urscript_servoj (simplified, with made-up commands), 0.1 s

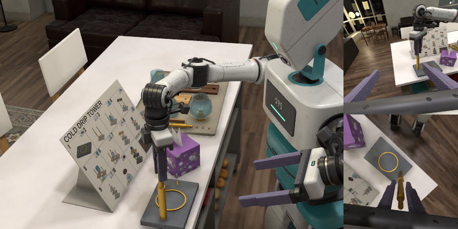R joints 99 -4 -79 53 -89 104 -127, 525 39 202, 0 0 -100, -9 100 0, 30. L joints 13 52 55 135 -76 99 4, 356 318 349, 74 -52 -42, -58 -82 0, 128. Torso joints 392. Base. Camera 707 1114 1055, -17 -84 -52, -97 23 -4
right: servoj([1.7304, -0.0767, -1.3781, 0.9166, -1.5521, 1.8073, -2.2193])
right: rq_move(195)
left: servoj([0.2333, 0.9107, 0.9669, 2.3579, -1.3204, 1.7330, 0.0656])
left: rq_move(0)
set_torso([0.392])
set_base([0.000, 0.000, 0.0000])

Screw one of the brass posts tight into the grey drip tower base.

right: servoj([1.7309, -0.0771, -1.3789, 0.9149, -1.5505, 1.8072, -2.6305])
